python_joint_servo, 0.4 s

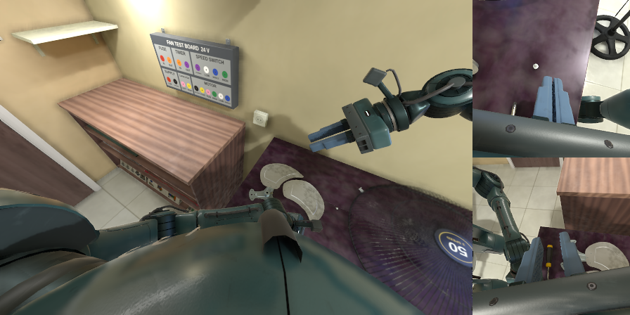R joints 113 60 -114 112 -39 48 -60, 420 -115 1132, 0 77 -64, 100 0 0, 24. L joints 27 4 -72 88 50 -58 138, 271 -182 807, -14 -64 -76, -96 28 -6, 1. Torso joints 470. Base. Head 11 49. Camera 106 15 1395, 65 13 -75, 20 -98 0
right.servo_j([1.968, 1.040, -1.992, 1.956, -0.677, 0.844, -1.044])
right.gripper.move(0.024)
left.servo_j([0.469, 0.072, -1.264, 1.531, 0.869, -1.013, 2.408])
left.gripper.move(0.001)
torso.move(0.470)
base.move(0.000, 0.000, 0.000)
head.move(0.200, 0.850)

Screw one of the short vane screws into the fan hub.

left.servo_j([0.577, 0.276, -1.297, 1.672, 1.025, -0.811, 1.881])
left.gripper.move(0.000)
head.move(0.201, 0.847)
